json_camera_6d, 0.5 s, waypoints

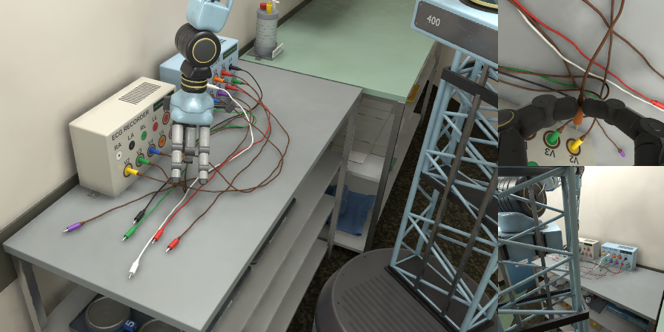R -150 -23 1249, -14 87 48, 14 50 -86, 3, tips 0 -15 157, 30 124 158, 0 11 159, -30 126 155. Base. Camera 790, 4 -82 -57
{"arm": {"position": [-0.150, -0.023, 1.249], "rotation": [0.980, 0.053, 0.191, 0.140, 0.495, -0.857], "gripper": 0.003, "thumb": [0.000, -0.015, 0.157], "index": [0.030, 0.124, 0.158], "middle": [0.000, 0.011, 0.159], "ring": [-0.030, 0.126, 0.155]}, "base": [0.000, 0.000, 0.000]}

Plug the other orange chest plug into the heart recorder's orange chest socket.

{"arm": {"position": [-0.164, -0.050, 1.331], "rotation": [0.937, 0.303, -0.174, -0.302, 0.451, -0.840], "gripper": 0.000, "thumb": [0.000, -0.007, 0.151], "index": [0.030, 0.126, 0.156], "middle": [0.000, -0.004, 0.151], "ring": [-0.030, 0.126, 0.155]}, "base": [0.000, 0.000, 0.000]}
